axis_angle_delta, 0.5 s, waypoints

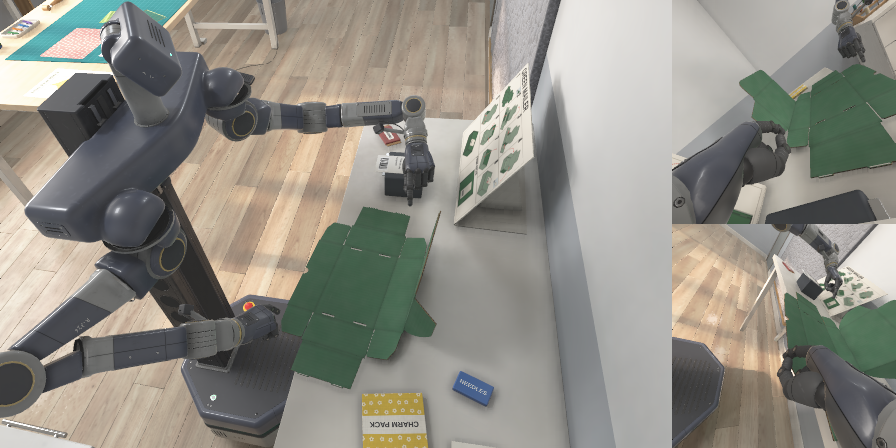R 227 -188 5, 4 9 -100, 47 88 10, 0, tips 33 78 94, 29 110 122, 5 40 63, -10 37 59, -22 37 55. L 532 262 72, 8 -39 -92, -18 90 -40, 0, tips 33 -78 95, 29 -110 121, 6 -40 64, -10 -37 59, -22 -37 55. Base. Camera 592 -654 973, -20 64 -74, 97 21 -8

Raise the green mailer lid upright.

right position: 3.0 0.0 -0.8; thumb: 0.0 -0.1 0.0; index: 0.0 0.0 0.0; middle: 0.0 0.0 0.0; ring: 0.0 0.0 0.0; little: 0.0 0.0 0.1
left position: 0.7 0.6 -0.1; rotation: -0.12 -0.10 -0.99 1.0; thumb: 0.0 0.1 0.1; index: 0.0 0.0 0.0; middle: 0.0 0.0 0.0; ring: 0.0 0.0 0.0; little: 0.0 0.0 0.0
base: 0.0 0.0 0.0
